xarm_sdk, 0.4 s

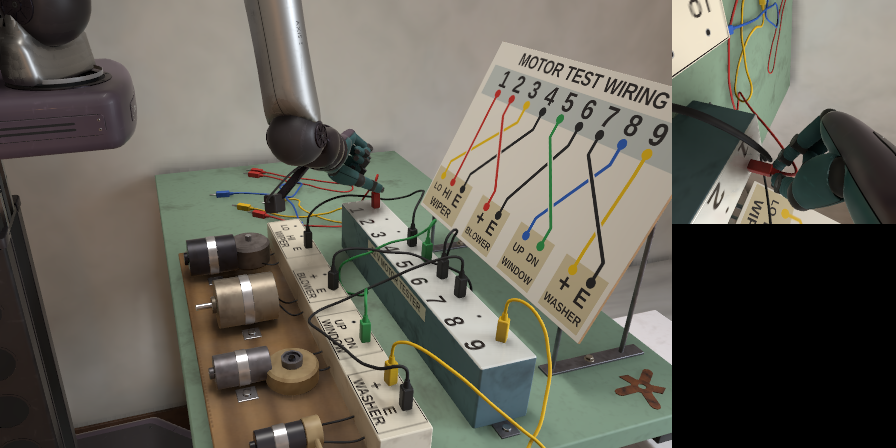R 511 -89 124, 81 -1 -58, 2 100 0, 0, tips 13 39 124, 18 54 126, 7 44 64, -10 41 58, -21 40 52. Base. Camera 148 -930 489, 30 85 -43, 94 -33 0
arm.set_servo_cartesian([510.9, -89.2, 124.2, 179.7, 54.3, 178.8])
arm.set_gripper_position(0)
arm.move_thumb(13.2, 39.2, 123.6)
arm.move_index(18.3, 54.4, 126.3)
arm.move_middle(6.7, 43.8, 63.9)
arm.move_ring(-10.1, 40.6, 57.5)
arm.move_little(-21.2, 40.4, 52.1)
base.move(0.0, 0.0, 0.0)

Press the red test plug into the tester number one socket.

arm.set_servo_cartesian([511.0, -90.9, 112.5, 180.2, 53.9, 179.0])
arm.move_thumb(16.0, 52.8, 118.8)
arm.move_index(19.3, 38.2, 119.8)
arm.move_middle(6.7, 44.7, 63.2)
arm.move_ring(-10.1, 42.2, 56.5)
arm.move_little(-21.0, 40.9, 51.7)
base.move(-0.1, 0.0, 0.0)
